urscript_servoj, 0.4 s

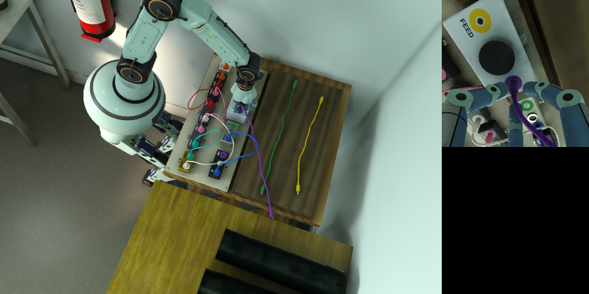R joints -4 3 121 -1 45 59, 364 25 887, 1 1 -100, 57 -82 0, 22, tips 0 -19 147, 17 10 147, -16 10 146. Torso joints 156. Base. Camera 440 -784 2196, -7 43 -90, 95 31 8
servoj([-0.0641, 0.0505, 2.1068, -0.0095, 0.7796, 1.0355])
rq_move(215)
set_thumb([0.000, -0.019, 0.147])
set_index([0.017, 0.010, 0.147])
set_middle([-0.016, 0.010, 0.146])
set_torso([0.156])
set_base([0.000, 0.000, 0.0000])

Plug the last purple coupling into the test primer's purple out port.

servoj([-0.0674, 0.0868, 2.0740, -0.0104, 0.7764, 1.0393])
rq_move(218)
set_thumb([0.000, -0.018, 0.147])
set_index([0.016, 0.009, 0.147])
set_middle([-0.016, 0.009, 0.146])
set_base([0.000, 0.000, -0.0001])
